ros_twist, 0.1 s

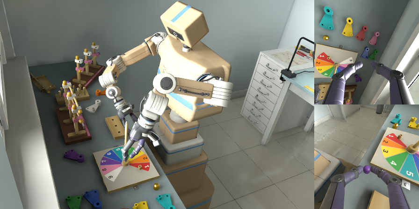R 322 92 53, -30 67 -67, 91 41 0, 15, tips 0 -15 146, 0 16 147. L 500 447 282, 37 0 -93, 85 40 34, 20, tips 0 18 146, 0 -18 147. Base. Camera 781 1133 1051, -39 -71 -58, -90 42 9

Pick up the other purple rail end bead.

right_twist: {linear: {x: -0.098, y: 0.004, z: 0.011}, angular: {x: 0.00, y: 0.00, z: 0.00}}
right_gripper: {position: 0.001}
right_thumb: {thumb_x: 0.000, thumb_y: -0.013, thumb_z: 0.002}
right_index: {index_x: 0.000, index_y: 0.013, index_z: 0.003}
left_twist: {linear: {x: 0.000, y: 0.000, z: 0.000}, angular: {x: 0.00, y: 0.00, z: 0.00}}
left_gripper: {position: 0.020}
left_thumb: {thumb_x: 0.000, thumb_y: 0.000, thumb_z: 0.000}
left_index: {index_x: 0.000, index_y: 0.000, index_z: 0.000}
cmd_vel: {linear: {x: 0.000, y: 0.000}, angular: {z: 0.00}}
